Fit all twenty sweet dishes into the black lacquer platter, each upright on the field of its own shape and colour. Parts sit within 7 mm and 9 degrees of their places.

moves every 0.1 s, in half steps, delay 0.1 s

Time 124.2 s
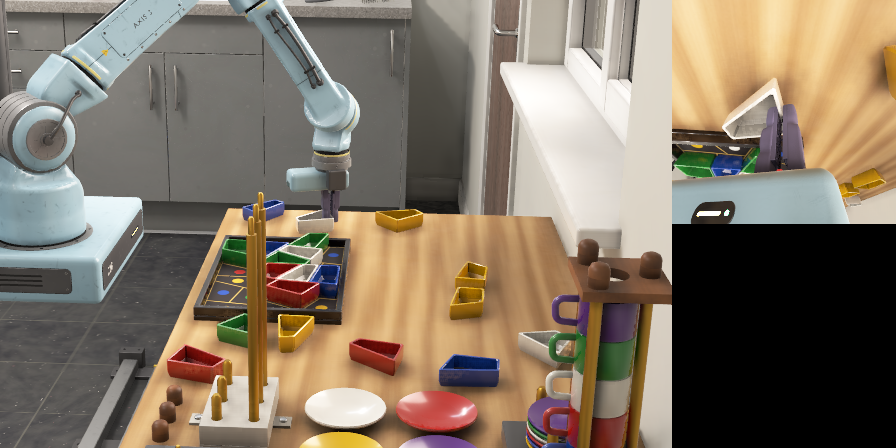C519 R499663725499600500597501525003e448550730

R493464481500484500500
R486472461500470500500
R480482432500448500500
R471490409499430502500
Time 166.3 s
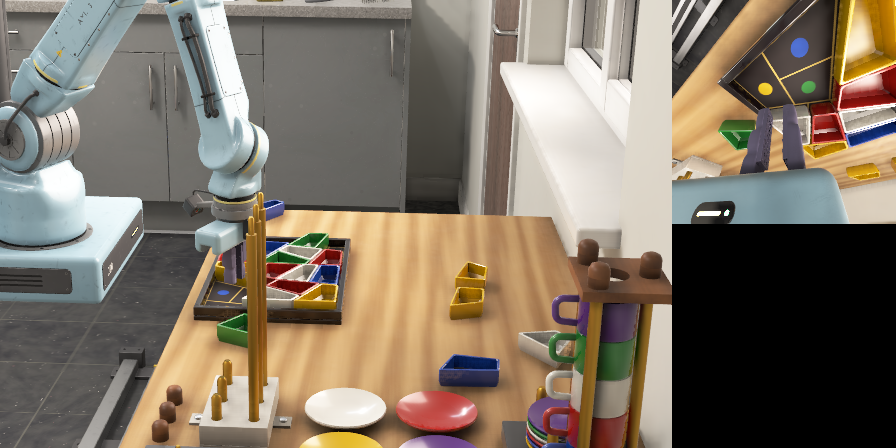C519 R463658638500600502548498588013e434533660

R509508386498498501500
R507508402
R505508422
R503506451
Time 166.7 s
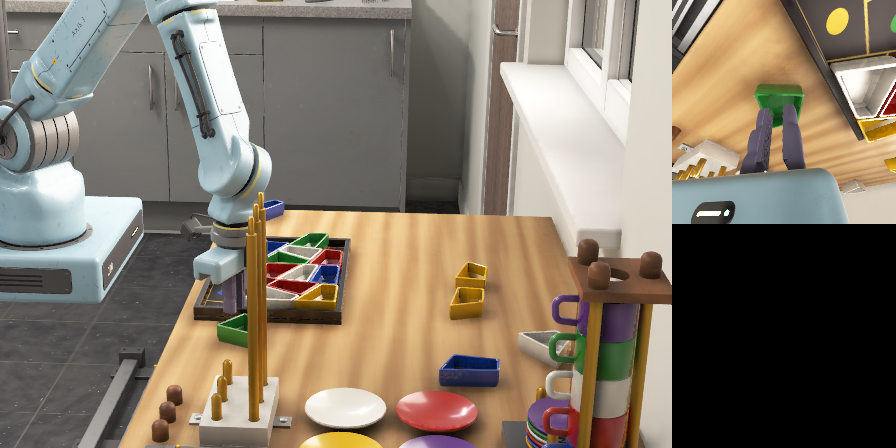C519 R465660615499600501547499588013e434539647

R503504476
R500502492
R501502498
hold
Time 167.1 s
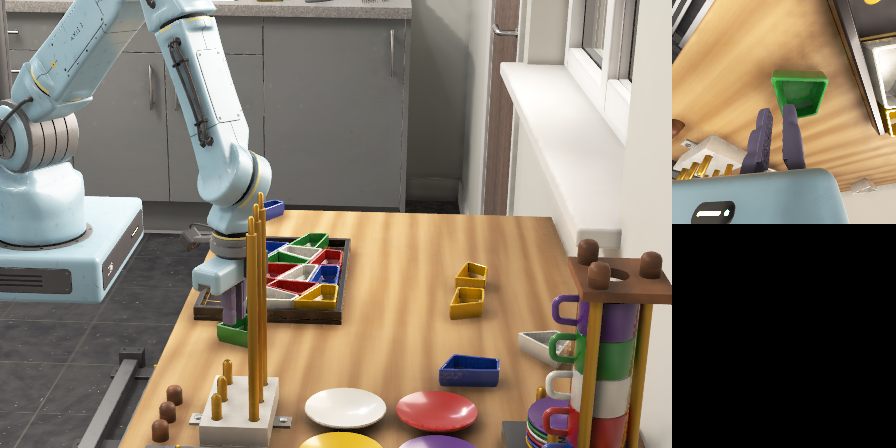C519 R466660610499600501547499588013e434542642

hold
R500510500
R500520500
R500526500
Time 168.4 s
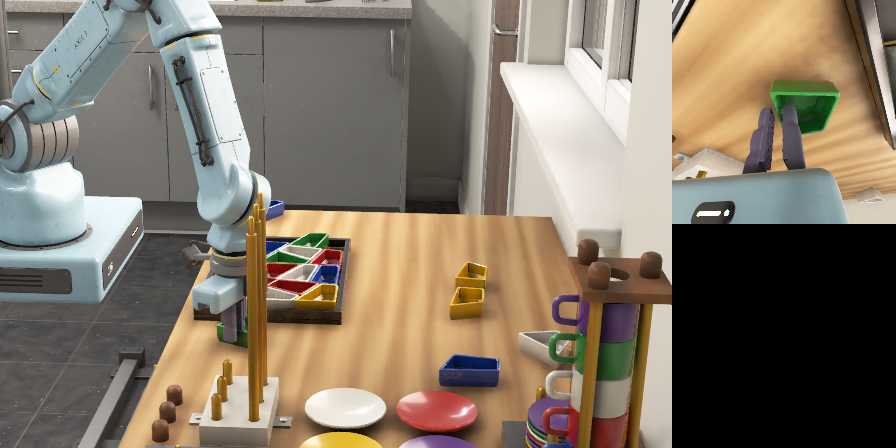C519 R465667610499600501548500588007e437546639

hold
hold
hold
hold
R500484500
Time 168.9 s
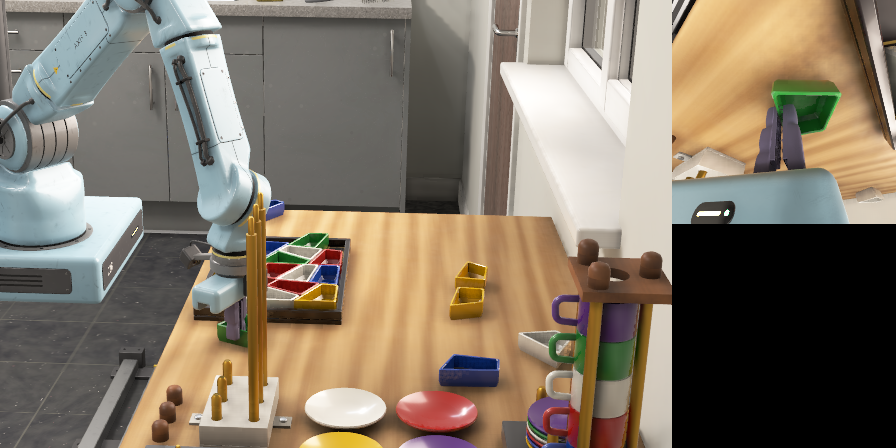C519 R465667610499600501548499588004e437546639

R500468500
R499458502
R499458504500502500500
R498462514500514500500
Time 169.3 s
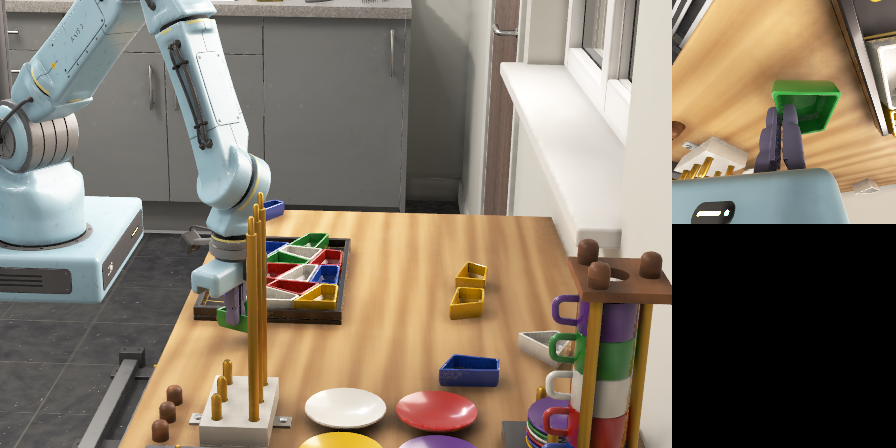C519 R465660610499600501548500588003e434542642

R498470531500530500500
R496482553500552500500
R494492573501570498500
R493498585501580498500
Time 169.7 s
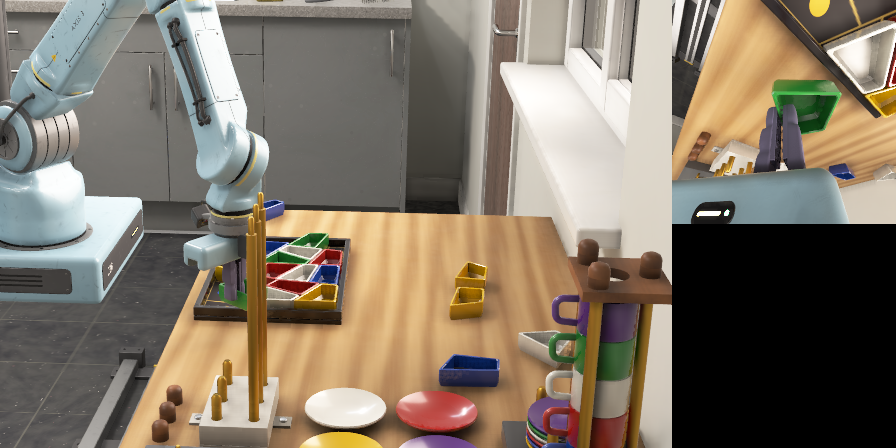C519 R465655619500600501572500570003e433537650

R494500590502584499500
R494504590502588499500
R492506587500586500500
R494506575500574500500
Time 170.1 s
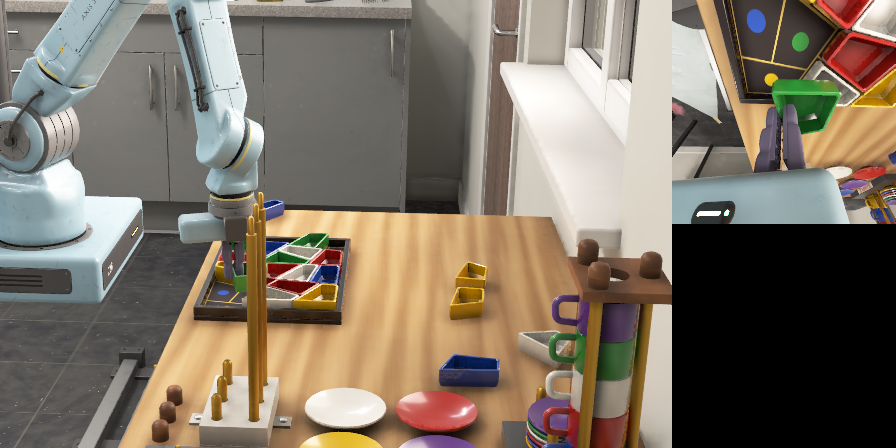C519 R463655638501600501599499513003e436533665

R495506561500560500500
R496504536501536498500
R498504520502518499500
R500502506502508501500
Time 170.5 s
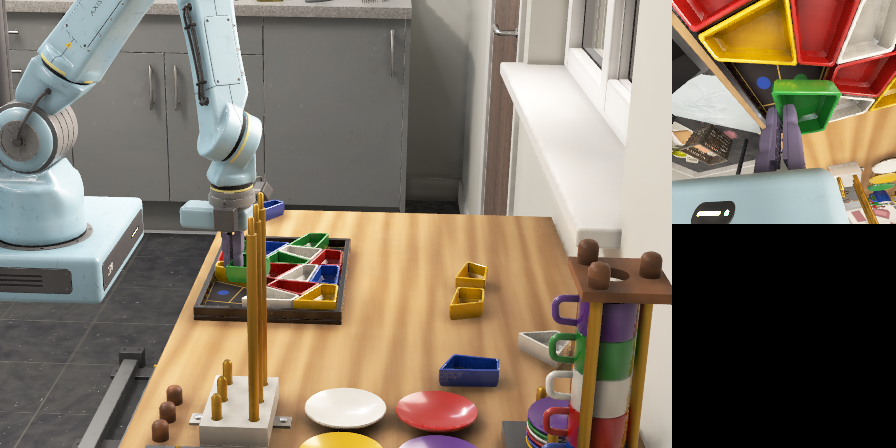C519 R462656649502600500597498475003e438532676

hold
R500500500
hold
hold
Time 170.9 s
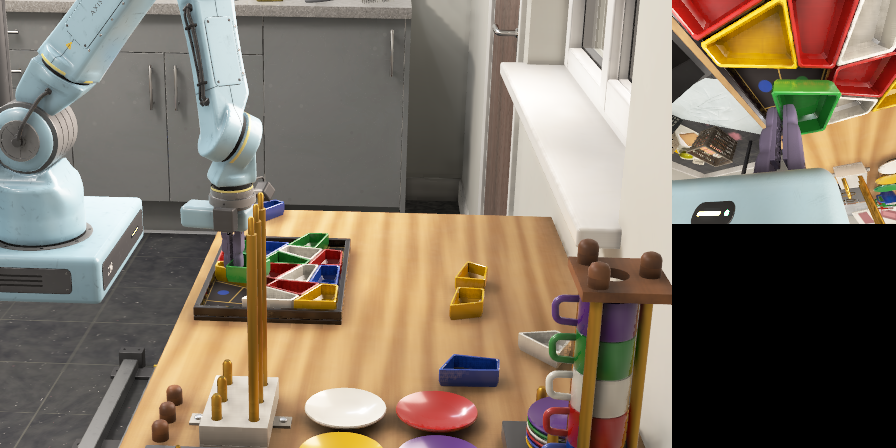C519 R462656649501600500596499473003e439532677

R500504500
R499508502
R500512500
R500512500
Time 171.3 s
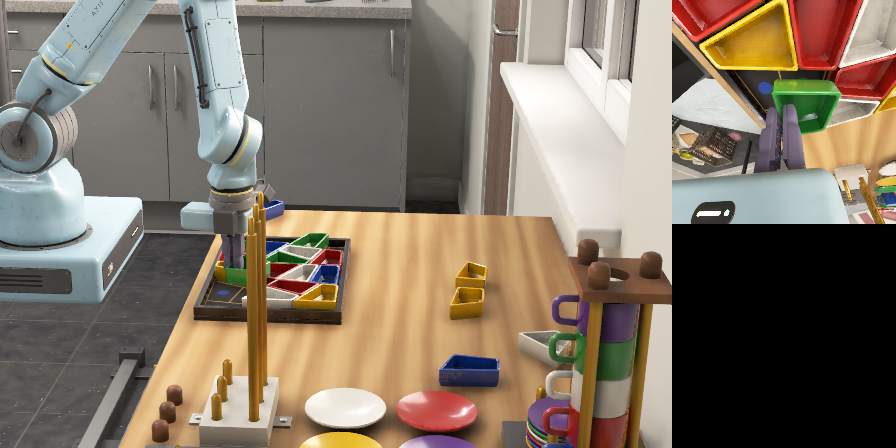C519 R462658650501600500596499473003e439532676

R502510501
R504508501
R504508501
R504510501
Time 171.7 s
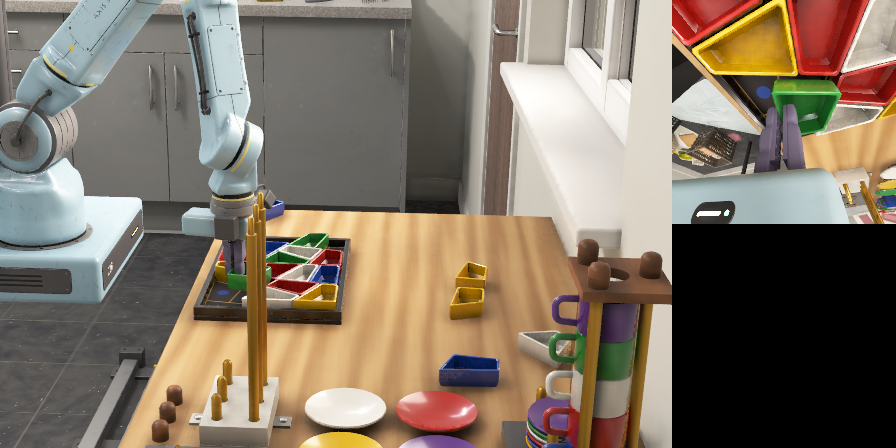C519 R462660650501600500596499473003e441534675

R504512501
R504512501
R502510501
R502510501
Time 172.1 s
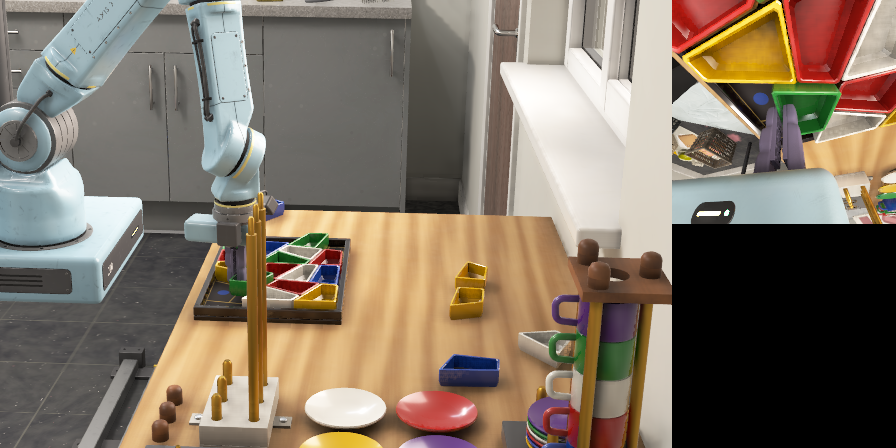C519 R463662650501600500596499473003e443536674

R502510501
R500508500
R500506500
R500504500
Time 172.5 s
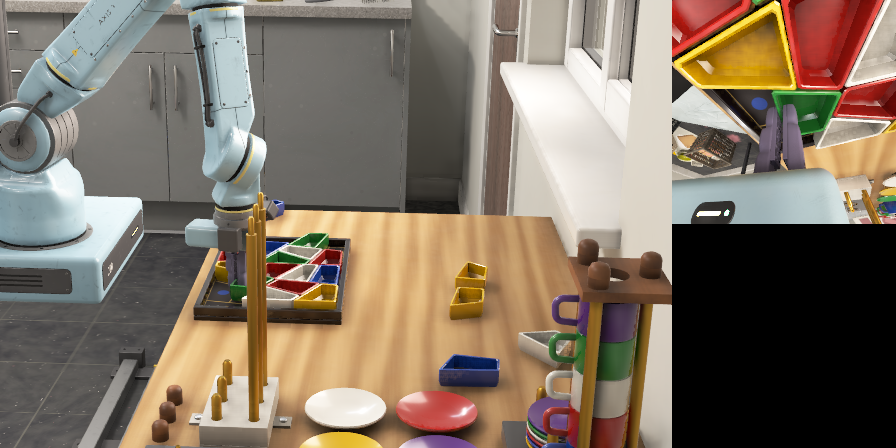C519 R463664650501600500596499473003e444537672

R500502500498500499510
R500500500500500500507
R500500500
hold
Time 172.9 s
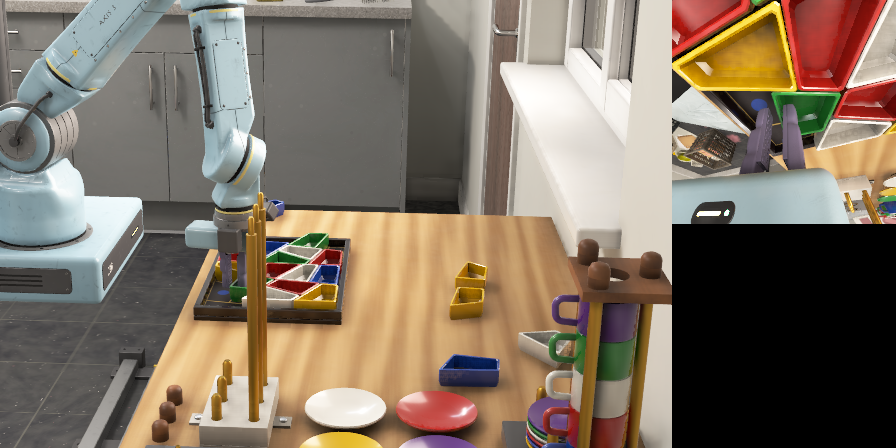C519 R463665650501600500596499473013e444537672

hold
hold
R502490499
R504478499
R504474499
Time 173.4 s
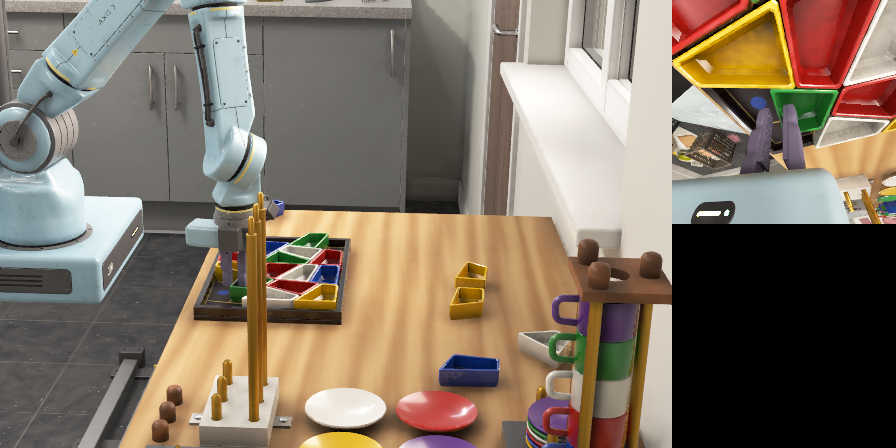C519 R464663650501600500596499473013e444537672

R506476500500496500500
R522482496500484500500
R544488491498468499500
R577494486498446499500
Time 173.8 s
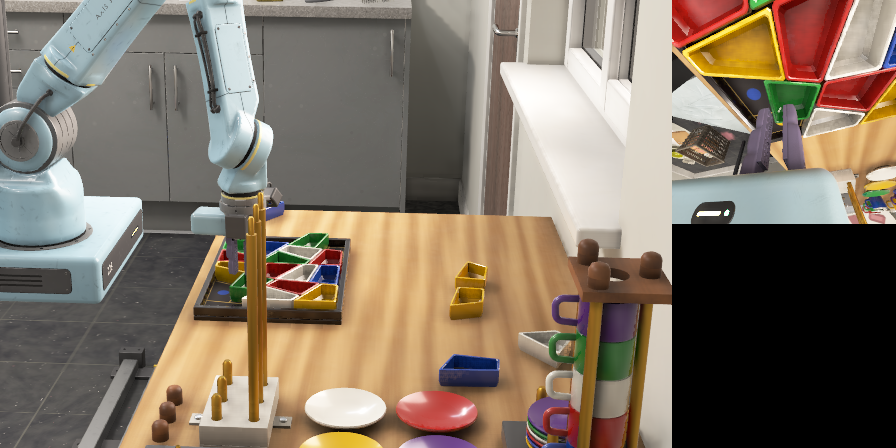C519 R467659649502600500598498481013e442534676

R602498483499426502500
R619500477499414502500
R629500476500408500500
R629500476500408500500
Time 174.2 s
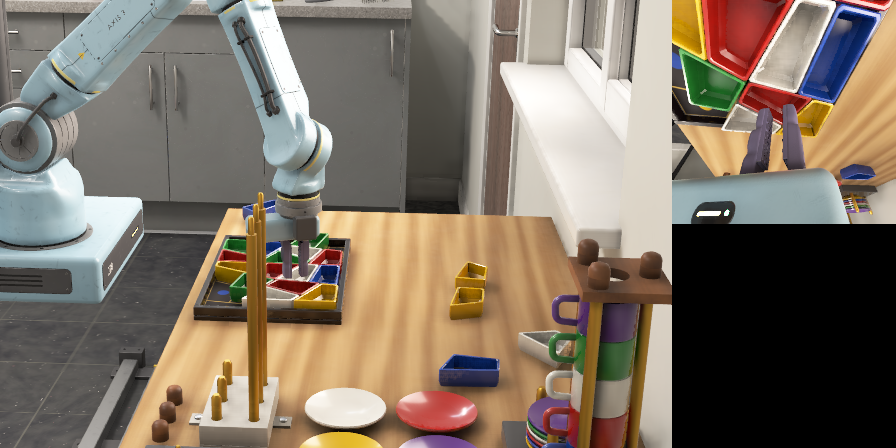C519 R490658645501600501593499538013e449541674

R627502477500408500500
R625502477500410500500
R620502478500414500500
R609502481499424498500
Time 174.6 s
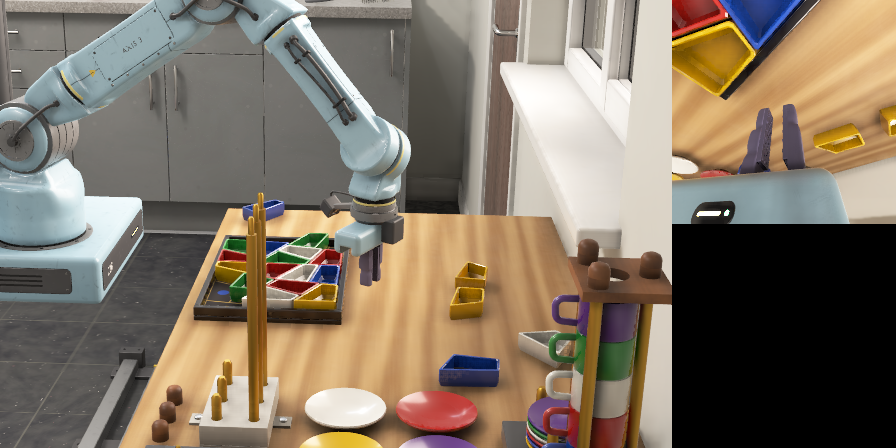C519 R518658640499600501548499588013e458554666

R594504483499434498500
R587506485500438500500
R577508486500444500500
R565508489501452498500
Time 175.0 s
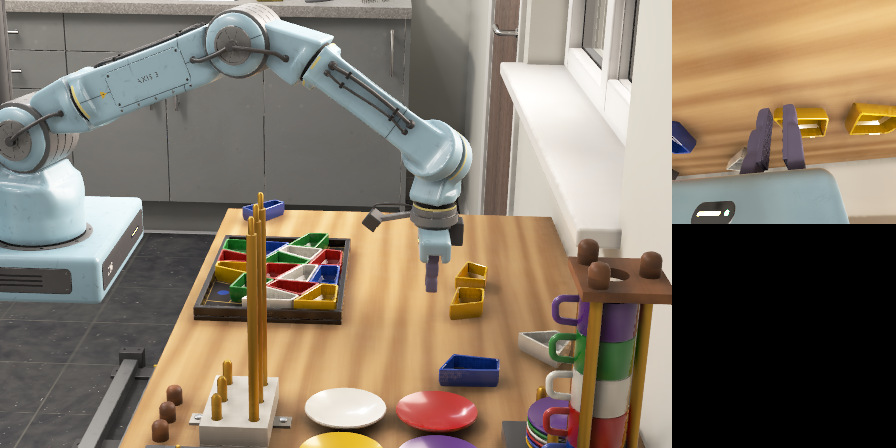C519 R538659636499600501499499600013e467571660

R557506491501460498500
R541508493500472500500
R522506496500484500500
hold
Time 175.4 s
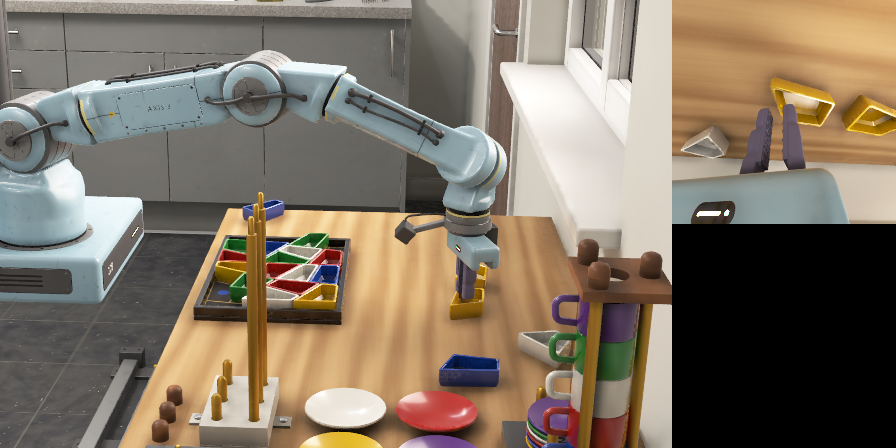C519 R548661635499600501473499596013e473589658

hold
R502500501
hold
hold
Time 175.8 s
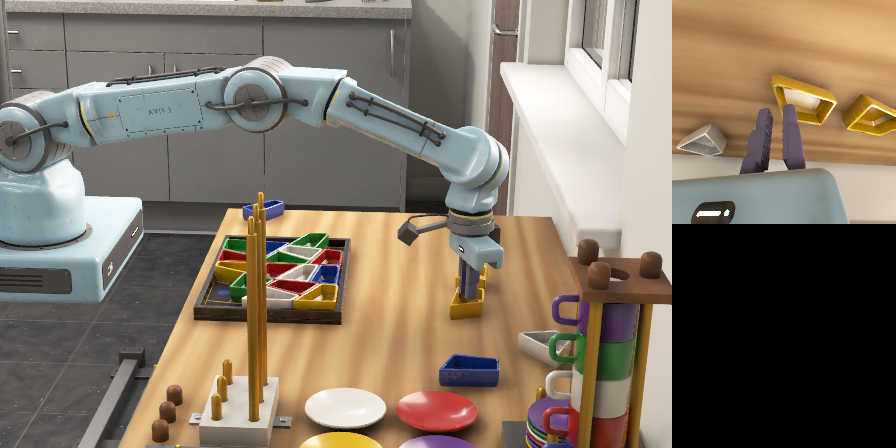C519 R549661634499600501472499596013e474591657

R500508500
R500518500
R500526500
R500526500
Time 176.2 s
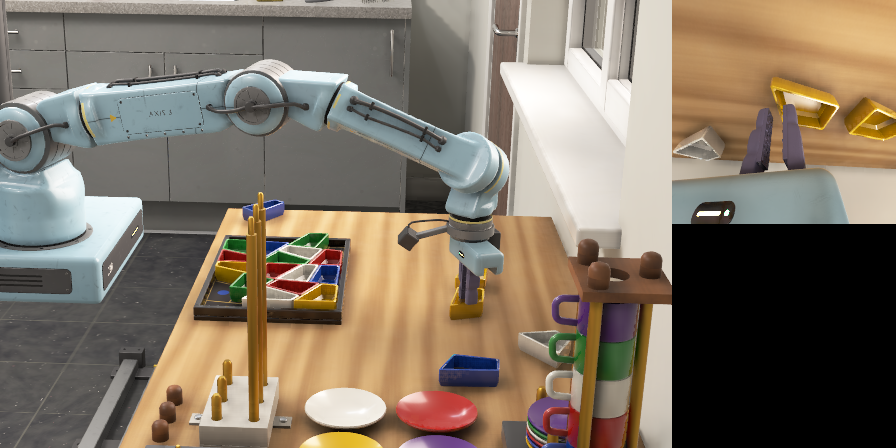C519 R549663634499600501472499596013e474592657

R501520498
R501512496
hold
R501500498
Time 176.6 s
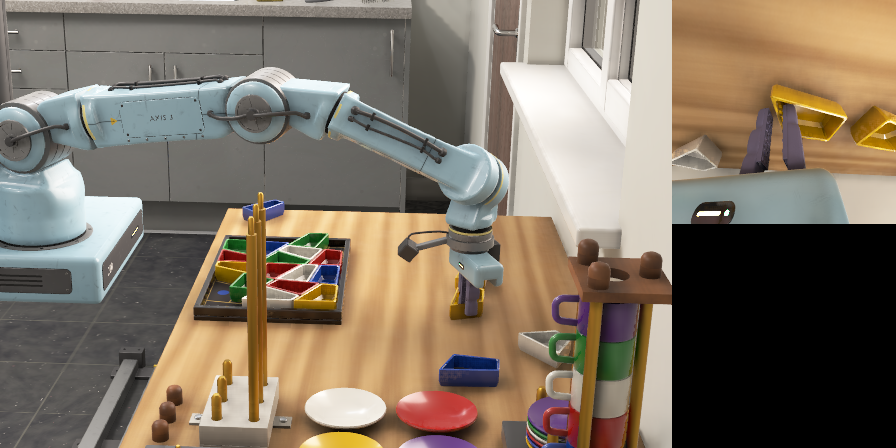C519 R549667634499600501472499596013e474595657

R500500500500500500487
R500500500
hold
hold
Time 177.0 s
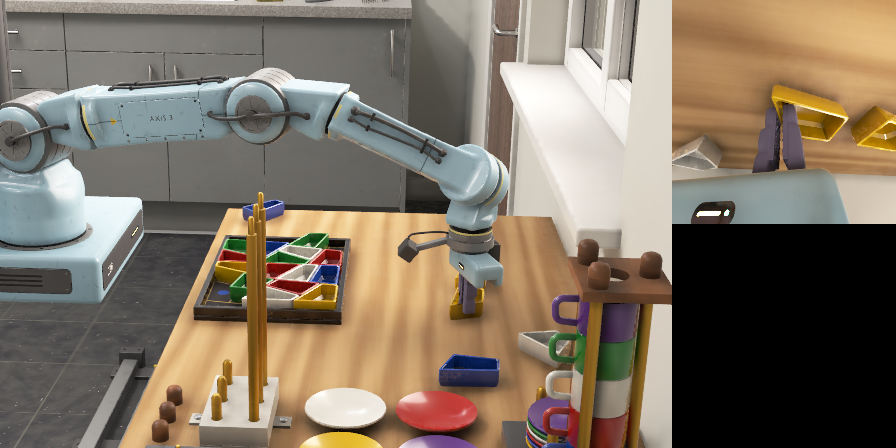C519 R549667634499600501472499596004e474595657

hold
hold
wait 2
R500484500
R500468500
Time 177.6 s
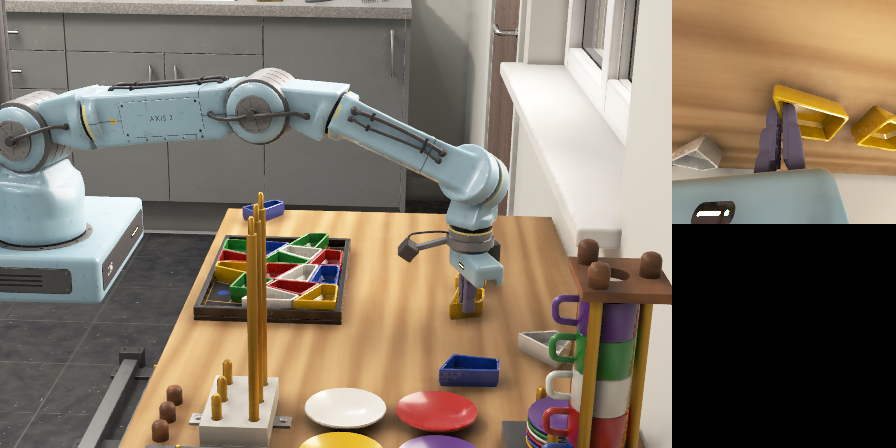C519 R549667634499600501472499596003e474595657

R500456500
R497458503500496500500
R484462512500490500500
R470470525500482500500
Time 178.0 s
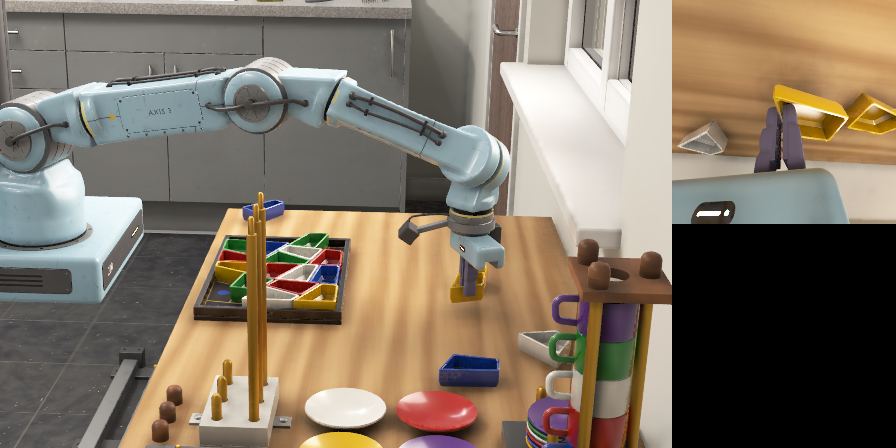C519 R549659634499600501471499596003e473590657

R456482538500474500500
R445492547500466500500
R437496553500462500500
R429498561502456501500
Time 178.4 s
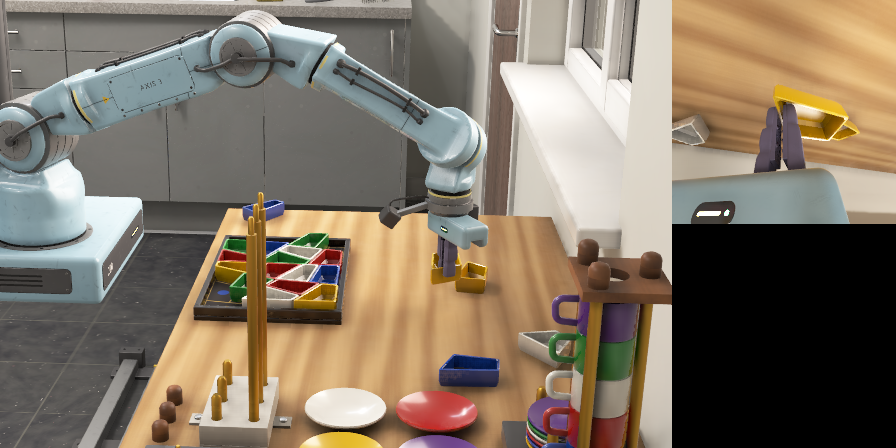C519 R540655642499600500454499589003e468572660

R420500569502452501500
R416500572499448502500
R410500577499444502500
R410500577501446502500
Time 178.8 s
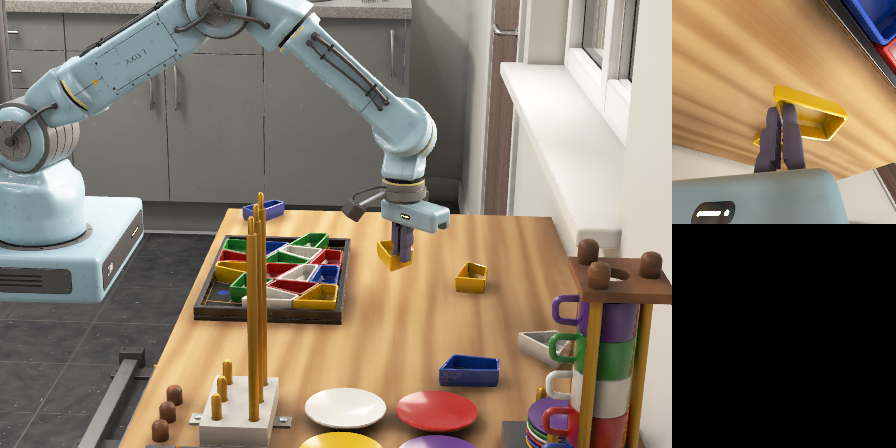C519 R523655656499600500425499566003e458555663

R408500576501446502500
R410500577501444502500
R410500577501446502500
R410500579501446502500
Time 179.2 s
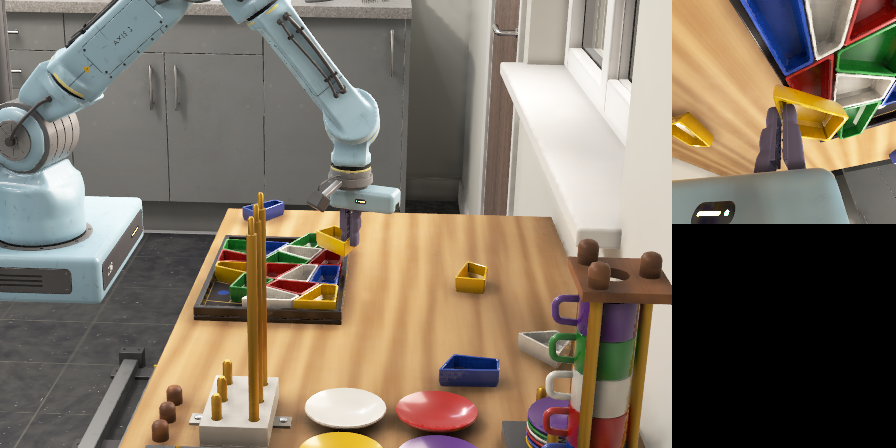C519 R503655672498600500405498530003e450543668

R410500579500444500500
R410504577500444500500
R416506572501448502500
R426506563501456502500
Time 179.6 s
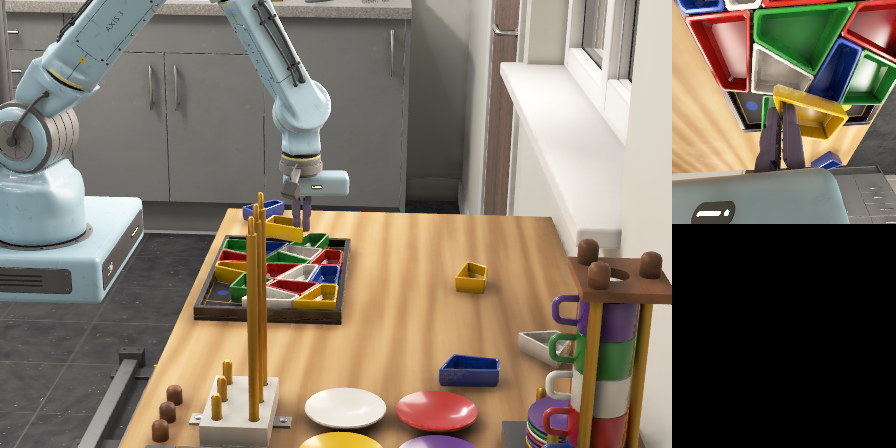C519 R483655689498600499401498488003e443535675

R442506550499466502500
R465504530499480502500
R484504514500490500500
hold
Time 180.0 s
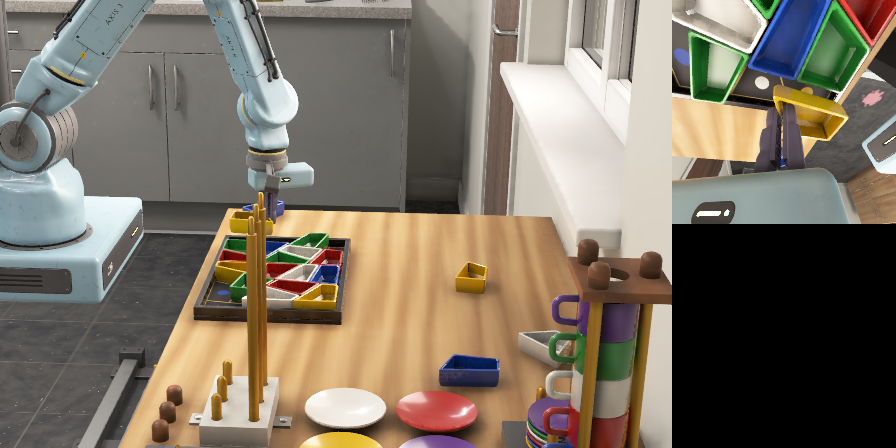C519 R471656700497600499407497463003e440532681

R499500502
hold
hold
hold
R500506500500498500500
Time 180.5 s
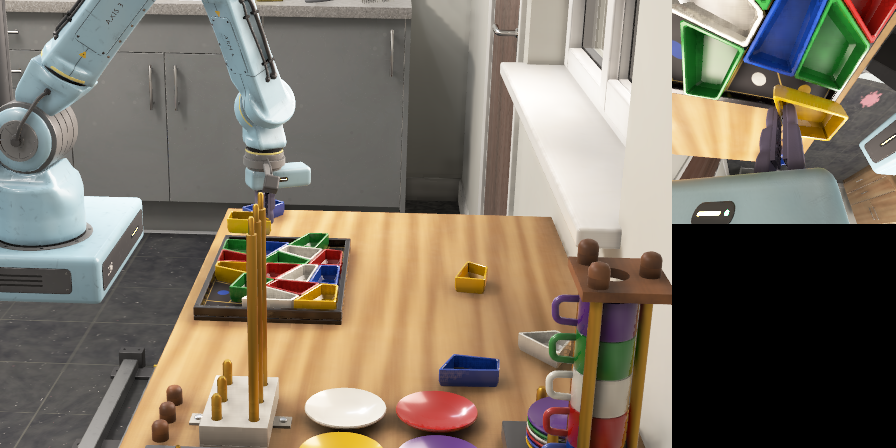C519 R470656700497600499408497462003e440532682

R498510499
R498512499
R500510500
R501510498
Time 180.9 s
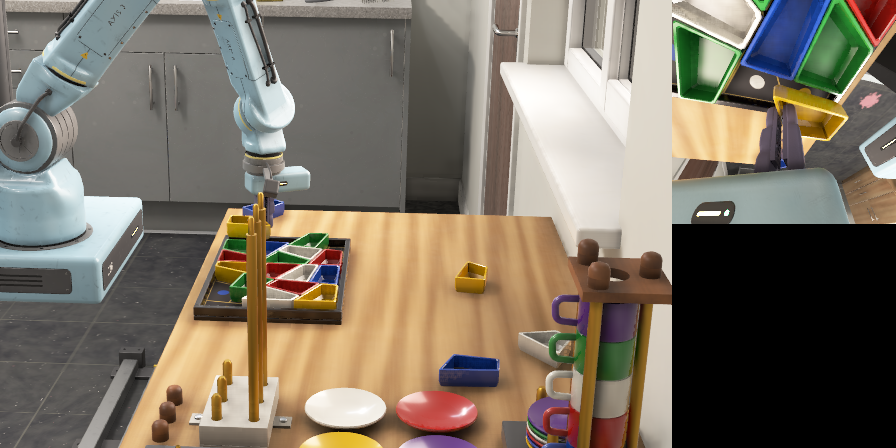C519 R470658700497600499408497461003e441533682

R499510498
R499508498
R499506498
R501508498
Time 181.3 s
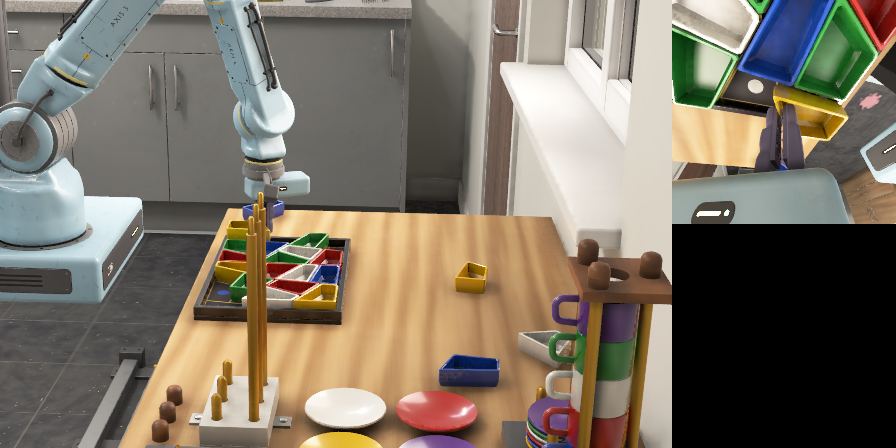C519 R470660700497600499408497461003e443535683

R500510500
R500510500
R498510499
R500512500
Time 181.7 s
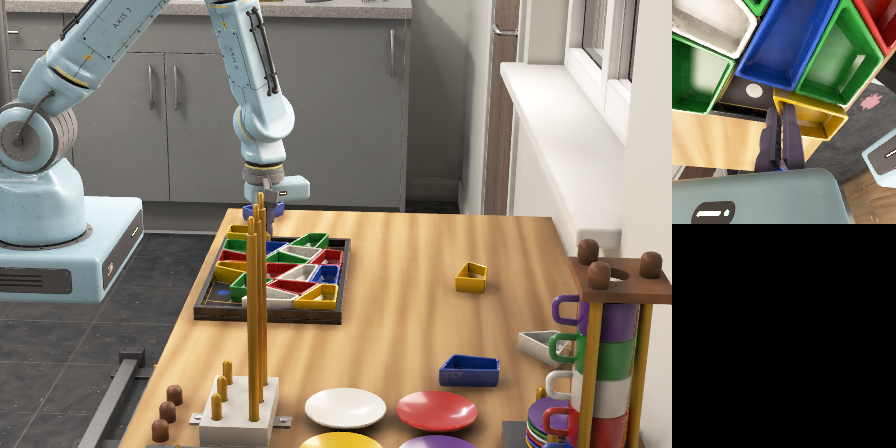C519 R470662700497600499408497461003e445536684

R500512500
R500508500
R500504500
R500502500
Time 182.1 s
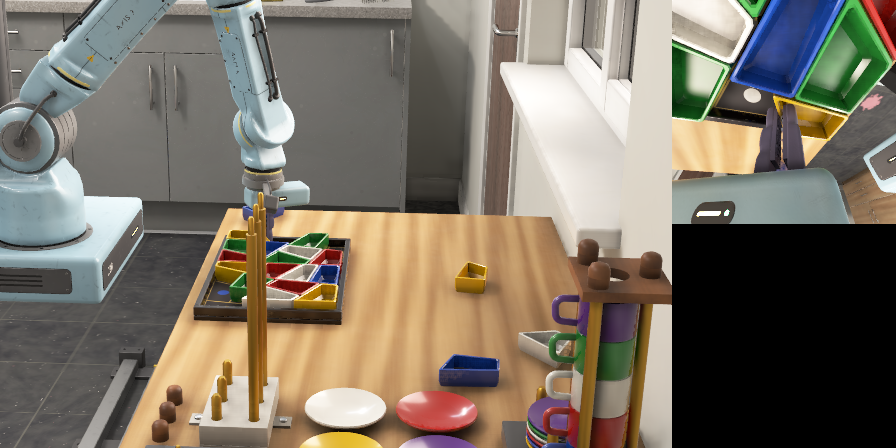C519 R470665700497600499408497461003e446537685

R500502500500500500510
R500502500500500500507
hold
hold
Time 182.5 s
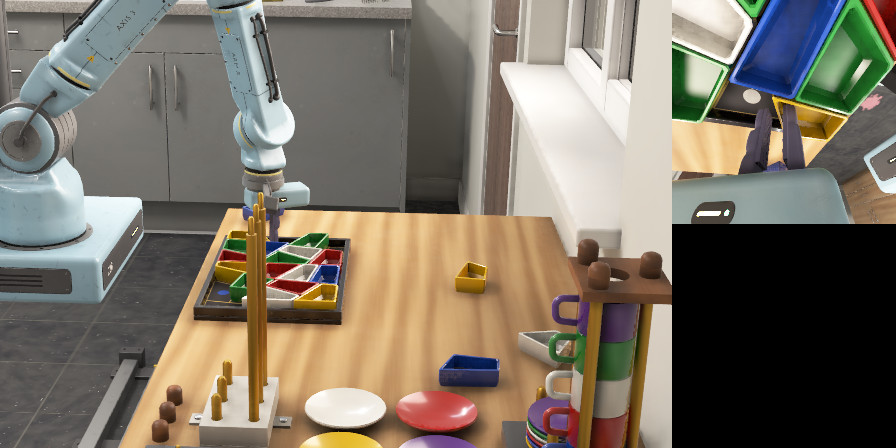C519 R470665700497600499408497461013e447538685

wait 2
R498488499
R496478499
R496472499
R499474504500504500500
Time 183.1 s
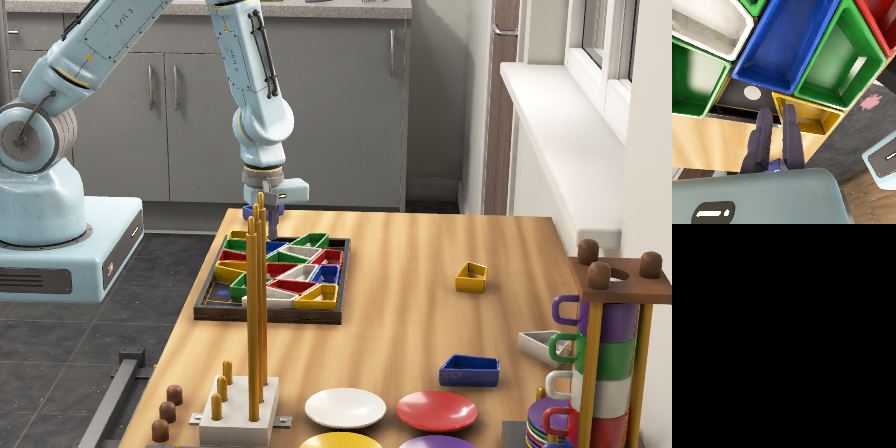C519 R469663700497600499408497461013e445536684

R500480523500516500500
R500488546501532498500
R499494579501552498500
R496498605501570498500
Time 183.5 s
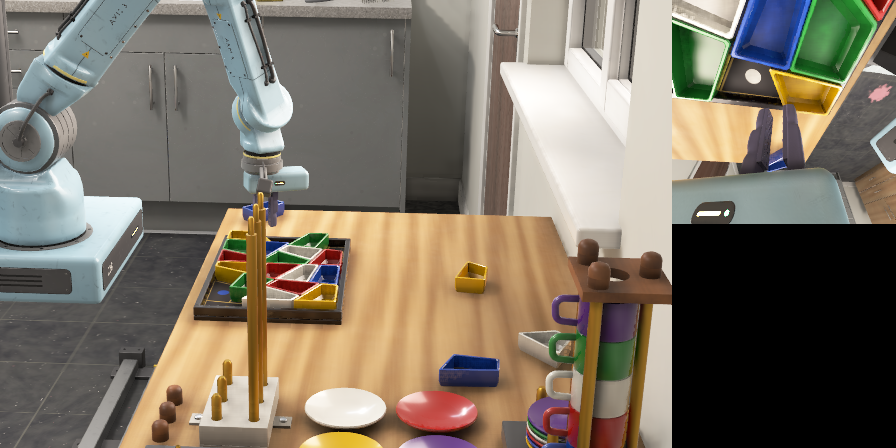C519 R469658704498600499404498473013e441533686

R496504619500580500500
R496508619500582500500
R497508607501574498500
R496508595501564498500
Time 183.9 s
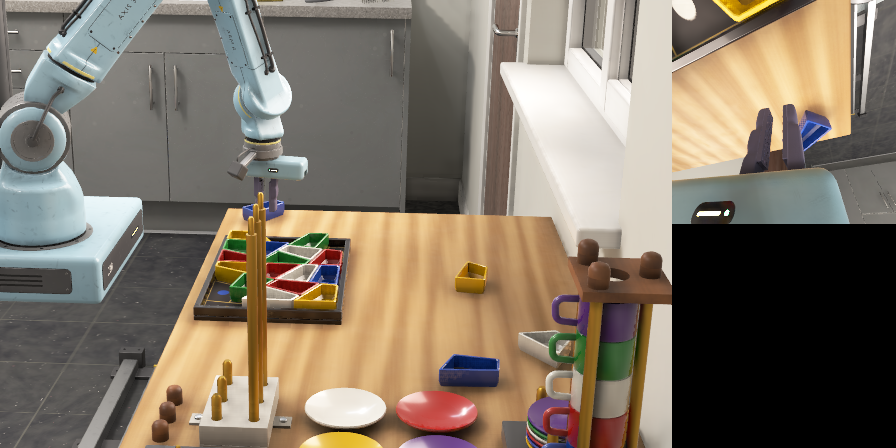C519 R468659728498600500404499529013e441534707

R497508563500544500500
R499506533500524500500
R501504511
R501500504
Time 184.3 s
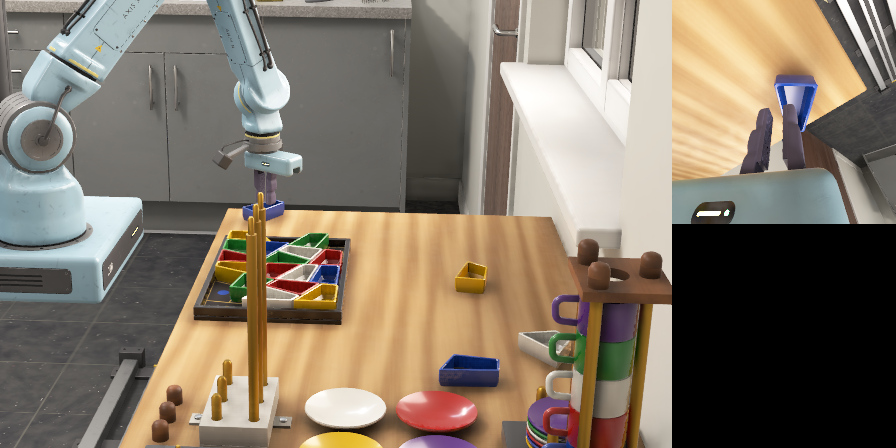C519 R468660743499600500420499560013e439537720

hold
R500500500500500500500
hold
R501508498
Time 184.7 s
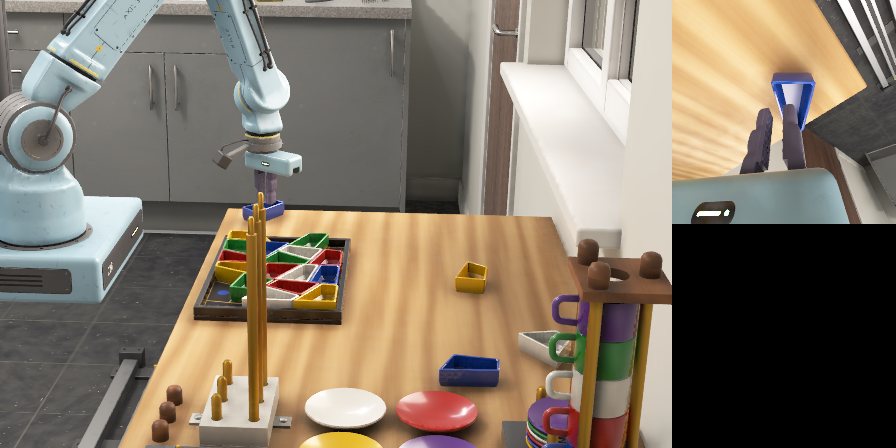C519 R468661743499600500420500560013e439537720

R501516498
R501522498
R498524499
R501518498
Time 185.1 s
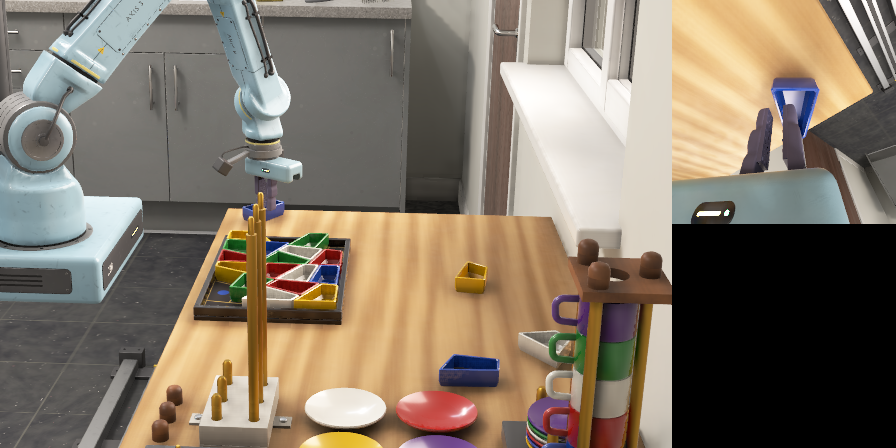C519 R468664743499600500420499560013e440539721

R503510497
R503504497
hold
R502500501500500500487
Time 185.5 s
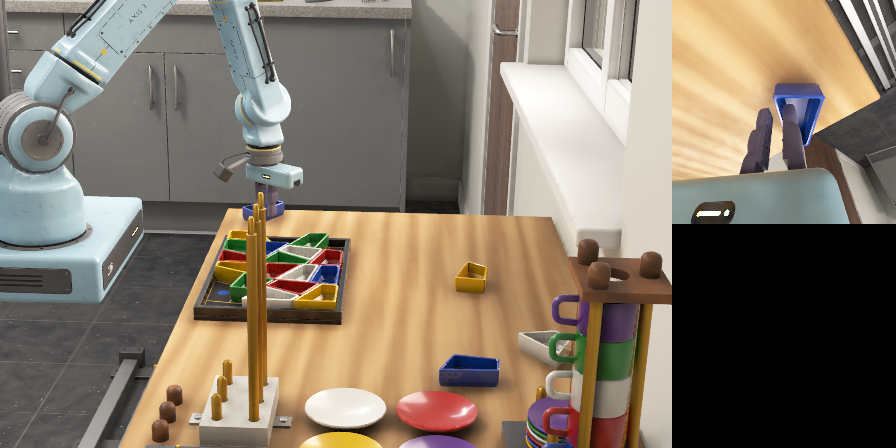C519 R468666743499600500420500560013e442541722

hold
R500500500
hold
hold
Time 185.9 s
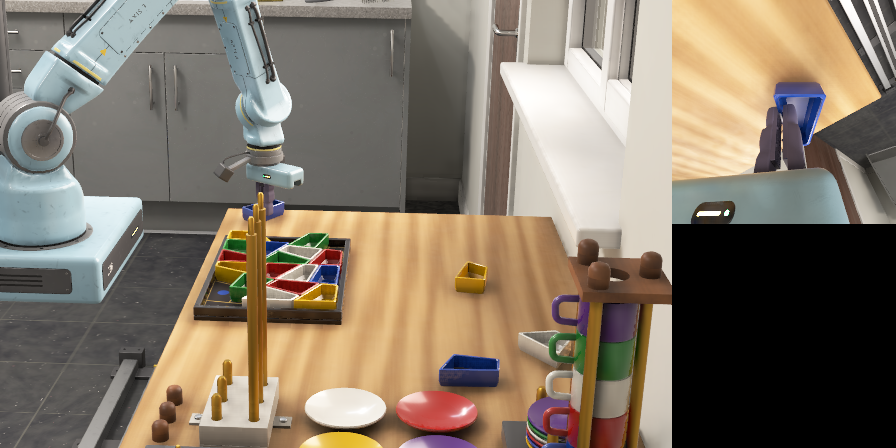C519 R468666743499600500420499560003e442541722

hold
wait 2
R500484500
R500468500
R500460500
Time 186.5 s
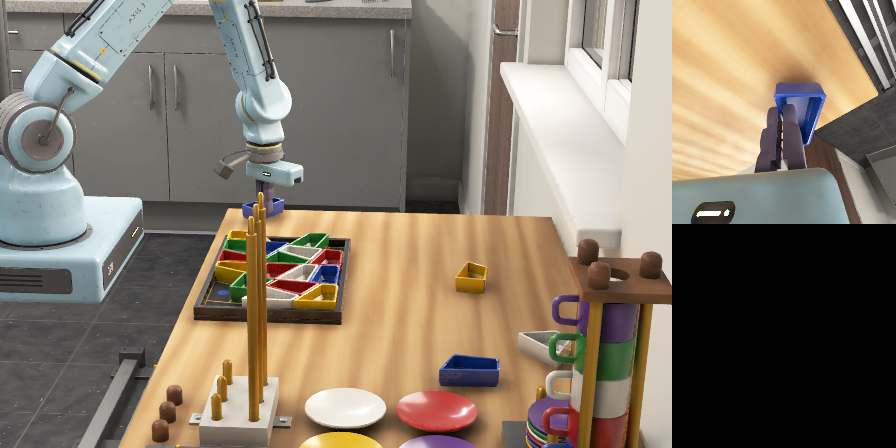C519 R468664743499600500420499560003e441540722

R503458497
R511462484500494500500
R522472467500488500500
R538484444500482500500
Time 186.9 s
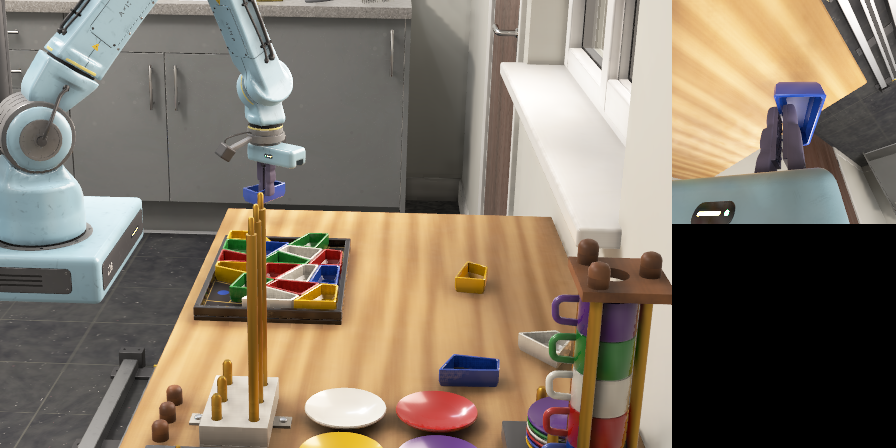C519 R470656740499600500418500558003e437535717

R553492423499476502500
R560498411501472502500
R566500404502470501500
R565500402500468500500
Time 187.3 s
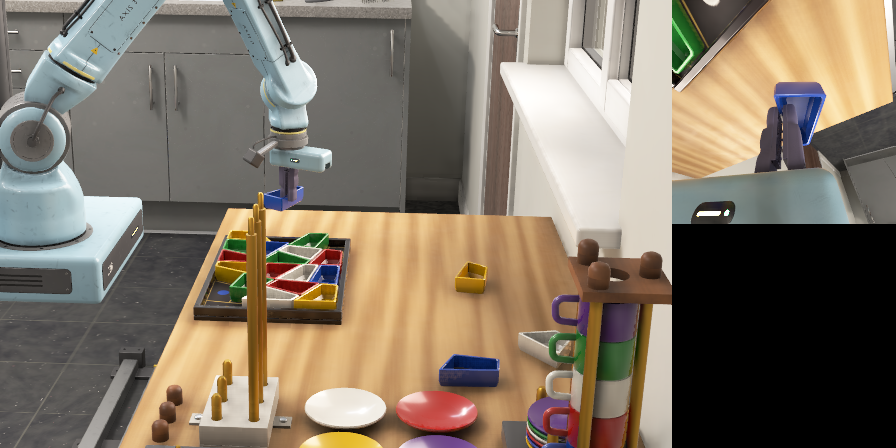C519 R481654724498600500409498542003e442535704

R564500404500468500500
R564504406500468500500
R563504408500470500500
R554506419499474502500
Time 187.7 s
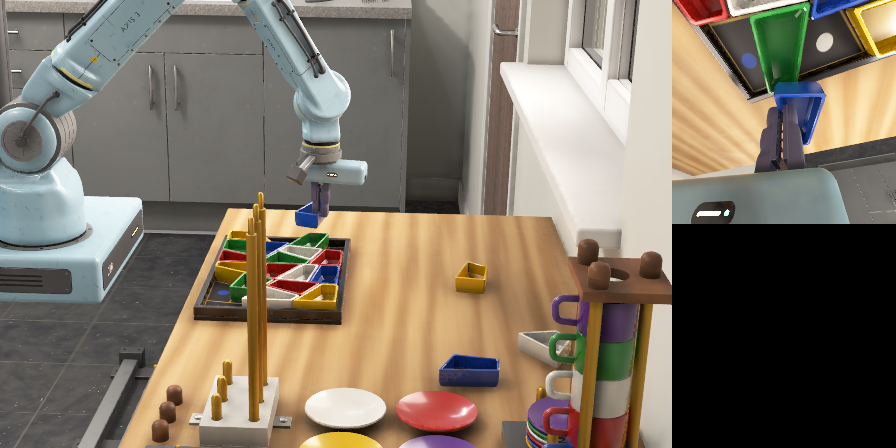C519 R497655701498600500401498516003e450540683

R542506437499480502500
R528504460500486500500
R514504479
R504502495500498500500
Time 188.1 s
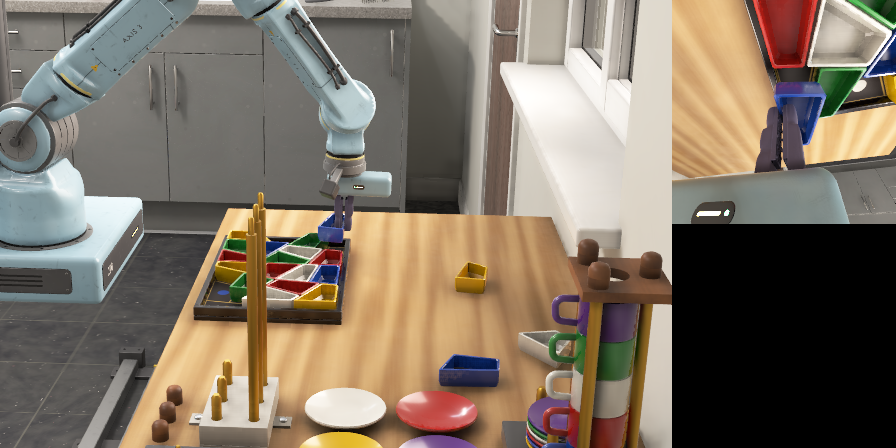C519 R504656691497600500400497505003e452544677

hold
R500500500
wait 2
R500504500
R499508498500498500500
R499510498
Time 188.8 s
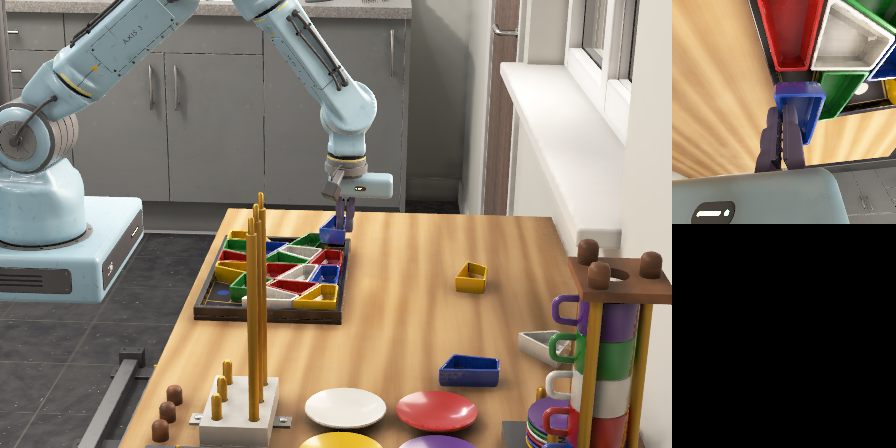C519 R504656691497600500400497505003e453545676

R498510499
R498510499
R496510499
R496508499
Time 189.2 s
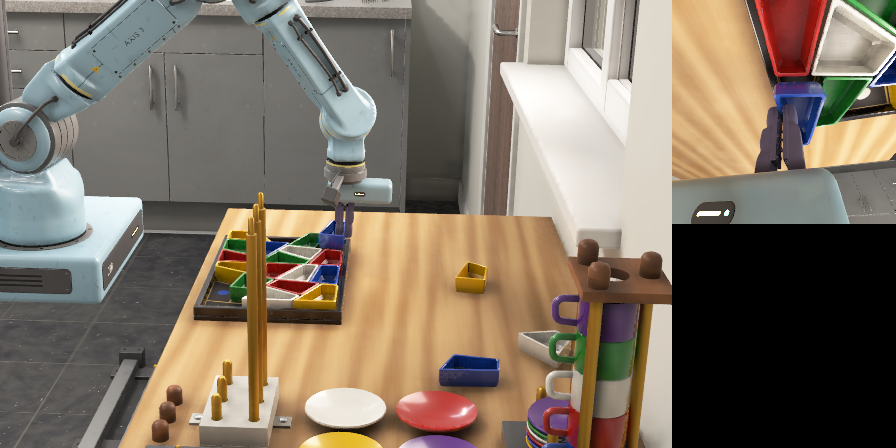C519 R503659691497600500400497504003e454546676

R496508499
R498508499
R500510500
R500510500
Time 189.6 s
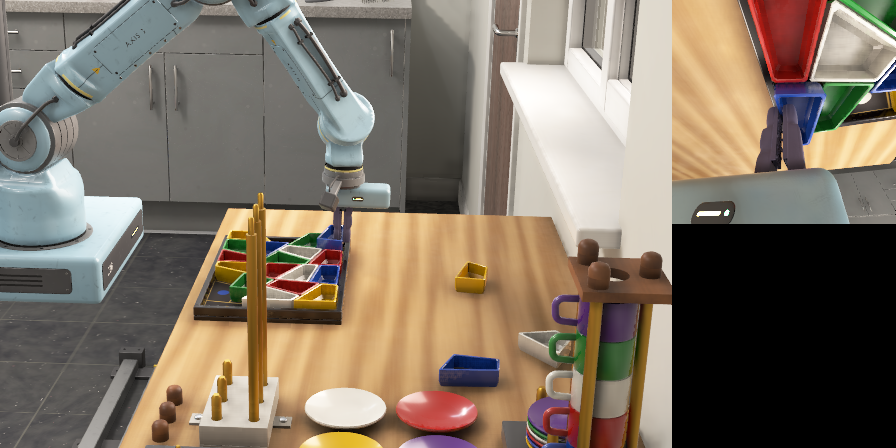C519 R503661690497600500400497504003e455546676

R500512500
R498512499
R500512500
R499508502
